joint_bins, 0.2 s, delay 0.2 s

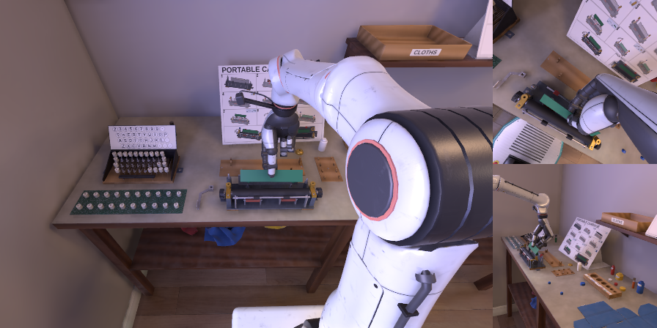R joints -5 7 101 -23 80 -17, 514 68 108, -55 1 -83, 83 -1 -55, 0, tips 22 56 176, 33 74 177, 9 74 177, -14 61 80, -31 60 72. Torso joints 409. Base. Camera 22 155 628, 71 -2 -71, -2 -100 0

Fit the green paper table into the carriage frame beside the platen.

128 128 128 128 128 128 0 128 128 128 128 128 128 128 128 128 128 128 128 128 128 128 128 128 128 128
